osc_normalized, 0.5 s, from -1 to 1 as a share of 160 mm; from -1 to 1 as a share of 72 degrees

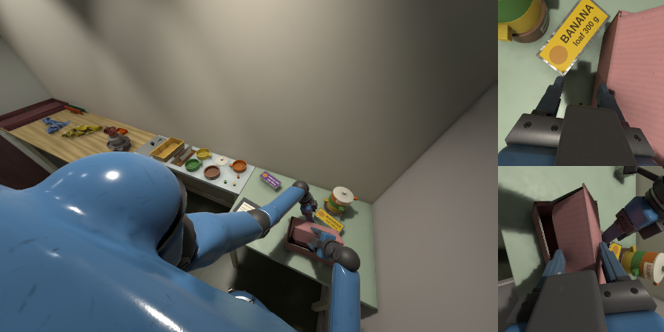R 504 -2 148, 42 46 -78, 79 25 57, 60. L 645 45 86, 14 -45 -88, -96 -30 0, 60. Base. Camera 94 49 919, 55 43 -72, 61 -79 0

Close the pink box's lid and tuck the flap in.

[-0.090, -0.031, -0.151, -0.048, 0.147, 0.001, -0.28, -0.002, 0.007, 0.006, 0.000, 0.000, 0.000, -0.27, 0.000, 0.000, 0.000]
